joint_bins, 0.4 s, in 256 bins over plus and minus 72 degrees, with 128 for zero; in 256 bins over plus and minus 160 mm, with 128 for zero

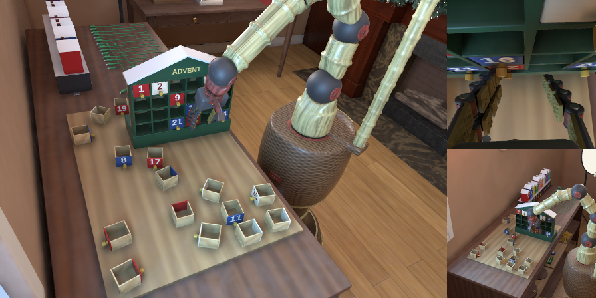R joints 13 -8 41 98 -31 56 116, 446 -214 104, -15 -40 -90, -94 35 0, 59. Torso joints 138. Camera 1096 444 778, -58 -48 -65, -70 70 11

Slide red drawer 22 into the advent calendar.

124 130 128 126 129 130 131 114 128
